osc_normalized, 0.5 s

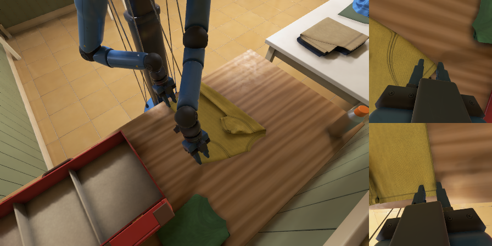R 256 -147 833, 31 4 -95, 0 -100 -4, 28. L 571 -231 838, 40 0 -92, 0 -100 0, 32. Base. Camera 755 -438 1574, -42 30 -86, 65 76 -5

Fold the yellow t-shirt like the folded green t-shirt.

[-0.005, -0.001, -0.035, 0.000, 0.000, 0.000, 0.41, 0.001, -0.008, -0.047, 0.000, 0.000, 0.000, 0.32, 0.000, 0.000, 0.000]
